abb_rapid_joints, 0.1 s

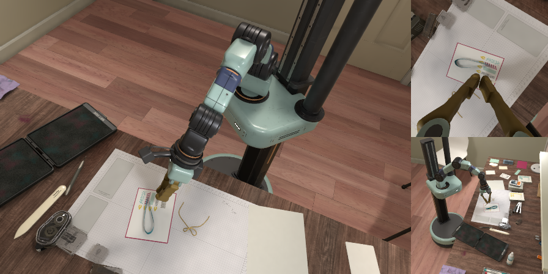R joints -35 40 79 -17 44 75, 435 209 55, 38 2 -93, -45 -87 -21, 1. Torso joints 573. Camera 589 541 700, -38 -52 -76, -88 46 12
MoveAbsJ [-35.1,39.7,78.8,-16.8,43.5,75.2], vmax, fine, tool0;
g_MoveTo 1.5;
Set_torso [573.2];

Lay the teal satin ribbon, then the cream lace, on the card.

MoveAbsJ [-36.5,45.4,71.4,-16.3,42.6,76.8], vmax, fine, tool0;
g_MoveTo 4.7;
